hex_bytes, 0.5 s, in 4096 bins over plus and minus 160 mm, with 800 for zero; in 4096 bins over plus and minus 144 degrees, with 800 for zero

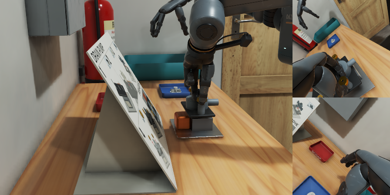R 88 109 1288, 0 100 0, -98 0 -19, 96, tips 17 -13 122, 29 106 123, 6 107 125, -18 107 121. L 137 234 845, -1 100 0, 6 0 -100, 17, tips 15 -29 123, 25 -64 124, 6 -61 123, -13 -40 59. Camera 341, 0 27 96, 100 2 0

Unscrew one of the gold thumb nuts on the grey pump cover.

7F07FC7FC8008007FF0008008008008008008008008008008008008007E17E98127FB801553FB58008008008008008008008008008007FA7F4
